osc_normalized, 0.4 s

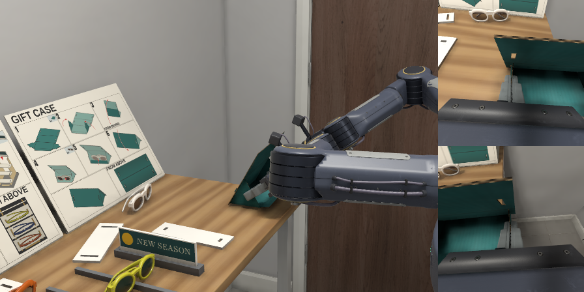R 619 -150 37, 82 3 -57, 4 -100 0, 1. L 610 15 37, 82 2 -58, 3 -100 0, 1. Base. Camera 66 1180 554, 45 -84 -29, -88 -47 -3

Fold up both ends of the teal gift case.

[0.018, -0.002, -0.032, 0.003, 0.000, -0.005, 0.71, 0.019, -0.009, -0.036, 0.002, 0.002, 0.004, 0.71, 0.000, 0.000, 0.000]
